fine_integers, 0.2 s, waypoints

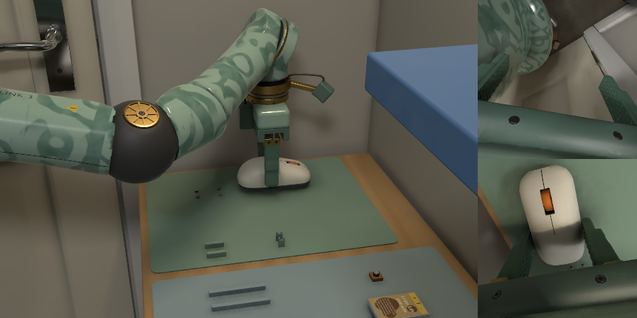R 520 -596 812, 0 0 -100, -91 -41 0, 56. L 18 252 527, 7 0 -100, 32 95 2, 110. Camera -280 -809 1256, 84 28 -46, 30 -95 -2
51955,-59588,81222,26405,-17004,30,5631,1782,25236,52682,4959,30327,181,11000

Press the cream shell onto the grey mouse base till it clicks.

51983,-59601,80668,26403,-17003,33,4679,1759,25249,52698,4959,30323,179,11000
